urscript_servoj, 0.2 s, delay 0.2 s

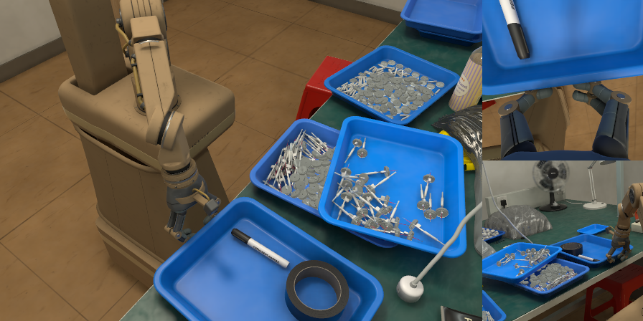R joints 39 40 83 -3 51 41, 403 -240 16, 27 -5 -96, -18 -98 0, 25, tips 0 -20 108, 10 19 109, -10 19 109. Torso joints 280. Camera 719 -547 642, -41 57 -71, 81 58 0
servoj([0.6815, 0.7054, 1.4439, -0.0446, 0.8856, 0.7143])
rq_move(194)
set_thumb([0.000, -0.020, 0.108])
set_index([0.010, 0.019, 0.109])
set_middle([-0.010, 0.019, 0.109])
set_torso([0.280])

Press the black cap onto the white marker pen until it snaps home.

servoj([0.6389, 0.8421, 1.1837, -0.1011, 1.0165, 0.7197])
rq_move(195)
set_middle([-0.010, 0.020, 0.109])
